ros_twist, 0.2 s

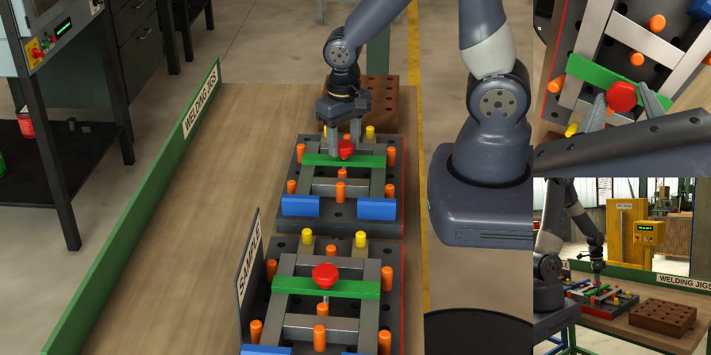R 355 -32 109, -1 0 -100, 73 69 0, 48. Base. Camera 263 1218 842, 18 -82 -54, -98 -17 -6

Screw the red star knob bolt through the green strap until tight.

twist: {linear: {x: 0.000, y: 0.001, z: -0.003}, angular: {x: 0.00, y: 0.00, z: -0.04}}
gripper: {position: 0.030}
cmd_vel: {linear: {x: 0.000, y: 0.000}, angular: {z: 0.00}}
